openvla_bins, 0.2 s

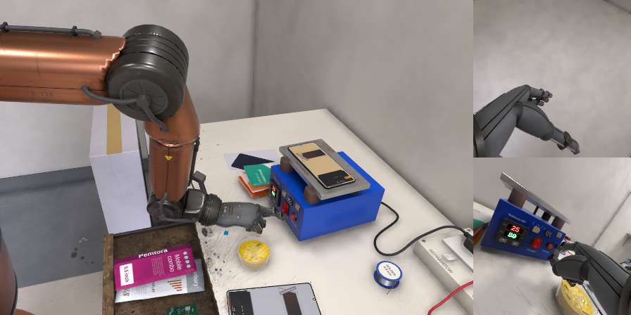R 52 148 785, 50 54 68, 86 -19 -47, 0, tips 27 65 79, 24 92 102, 5 33 54, -9 32 49. L -748 -287 837, 57 -48 66, 80 51 -31, 81, tips 13 10 103, 18 -89 104, 3 -89 105, -11 -90 102. Camera 591, 2 -83 -56

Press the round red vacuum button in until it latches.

128 128 128 128 128 128 0 128 128 128 128 128 128 128 128 128 128 128 128 128 128 128 128 128 128 255 128 128 128 128 128 128 128 128 128 128 128 128
